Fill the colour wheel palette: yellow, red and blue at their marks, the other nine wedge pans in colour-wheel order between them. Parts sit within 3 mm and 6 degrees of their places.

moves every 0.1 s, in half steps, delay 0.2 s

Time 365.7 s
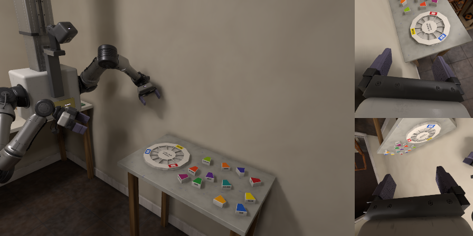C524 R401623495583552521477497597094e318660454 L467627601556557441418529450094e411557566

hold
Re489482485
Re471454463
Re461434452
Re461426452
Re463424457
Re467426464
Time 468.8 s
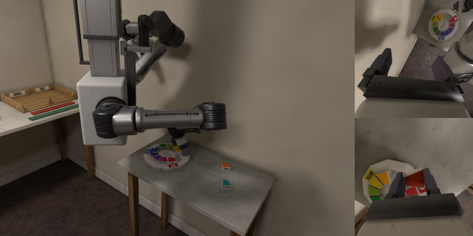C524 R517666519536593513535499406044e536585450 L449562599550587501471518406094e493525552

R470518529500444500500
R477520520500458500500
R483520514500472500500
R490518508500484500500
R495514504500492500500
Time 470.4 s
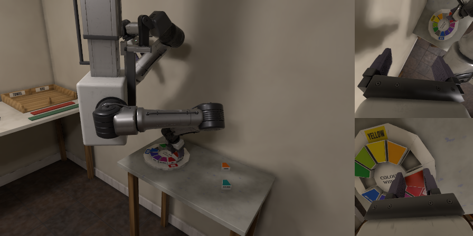C524 R509677526524593528576500435044e535590456 L449562599550587501471518406094e493524552

R500514500
R500512500
hold
R500502500
hold
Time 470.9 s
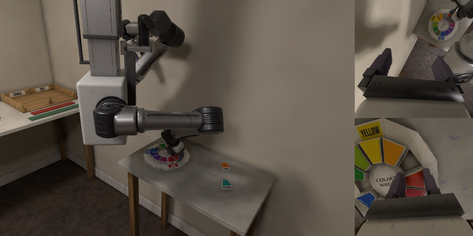C524 R509681526525593528576500435044e535593456 L449562599550587501471518406094e493524552

hold
R500502500500498500515
hold
hold
R500500500
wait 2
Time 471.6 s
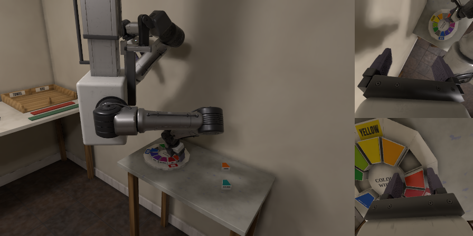C524 R509681526524593528576500436059e535593456 L449562599550587501471518406094e493524552

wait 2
R500484500
R502466499500502500500
R514452498503506501500
R530448496503510501500
R556454490503518501500
R580464486503526503500
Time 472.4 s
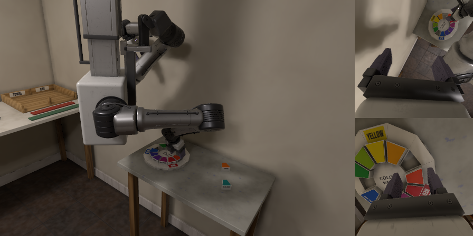C524 R511673526525593529575501433059e536585453 L449562599550587501471518406094e493524552

R602478483505532503500
R616492481503538503500e499490458
R620502480503540503500e498500475
R622504479501540502500
R621510477497542499500
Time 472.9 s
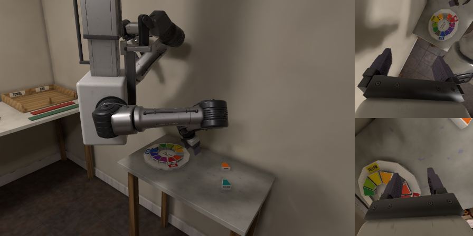C524 R535667522529593524553505415059e535581442 L449562599550587501471518406094e493525552

R616518476497542497500
R603522481497536497500
R589522483495530497500
R565522487495524497500
R542520493497516497500
